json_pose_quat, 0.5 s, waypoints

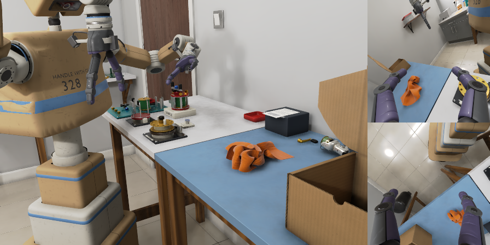R 335 -234 1083, 0 0 -100, 0 100 0, 126, tips 0 -74 146, 0 74 147. L 377 211 1056, 10 -96 -24, -86 4 -51, 97, tips 0 58 146, 0 -56 147. Base. Camera 769 -939 1236, -31 91 -29, 95 31 -5
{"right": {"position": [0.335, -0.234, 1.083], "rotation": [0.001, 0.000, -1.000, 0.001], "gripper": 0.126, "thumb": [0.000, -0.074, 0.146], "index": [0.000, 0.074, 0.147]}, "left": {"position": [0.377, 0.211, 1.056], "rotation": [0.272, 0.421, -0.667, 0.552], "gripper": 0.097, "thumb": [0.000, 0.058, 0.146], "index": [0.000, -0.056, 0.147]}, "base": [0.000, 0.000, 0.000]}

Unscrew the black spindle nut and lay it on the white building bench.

{"left": {"position": [0.358, 0.202, 1.032], "rotation": [-0.053, 0.005, -0.881, 0.471], "gripper": 0.066, "thumb": [0.000, 0.045, 0.146], "index": [0.000, -0.034, 0.147]}}
